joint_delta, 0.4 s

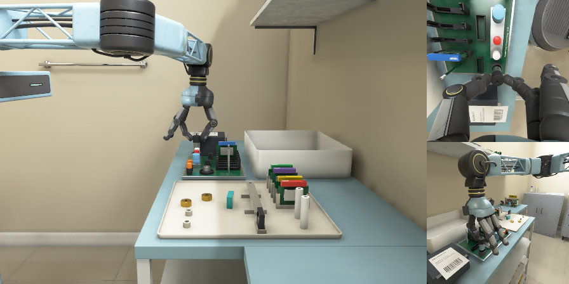R joints 15 91 85 100 90 -86 78, 625 364 95, -4 -1 -100, -99 -12 4, 21, tips 0 -24 175, 30 102 174, 0 20 178, -30 95 176. Torso joints 603. Camera 830 -856 321, -12 97 -20, 99 12 0

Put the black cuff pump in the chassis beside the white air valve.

R500503493503491506503485t500512496i500506496m500484494r500500500
